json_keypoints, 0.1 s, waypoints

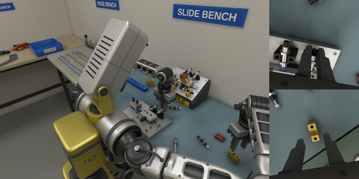R 418 -366 86, 0 1 -100, 89 -46 -1, 36. L 392 8 62, 0 0 -100, 1 -100 0, 11. Base. Camera -136 -461 659, 49 67 -55, 78 -62 -6
{"right": {"points": [418.5, -366.5, 206.5, 393.5, -352.7, 86.7, 442.7, -378.4, 86.3]}, "left": {"points": [391.7, 7.9, 182.1, 392.0, -7.6, 62.1, 391.7, 22.9, 62.1]}, "base": [0.0, 0.0, 0.000]}

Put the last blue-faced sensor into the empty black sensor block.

{"right": {"points": [418.4, -366.9, 206.7, 393.3, -353.7, 86.9, 442.7, -379.1, 86.6]}, "left": {"points": [391.5, 13.5, 171.3, 391.7, -0.9, 51.7, 391.3, 19.1, 51.0]}, "base": [0.1, 0.1, 0.000]}
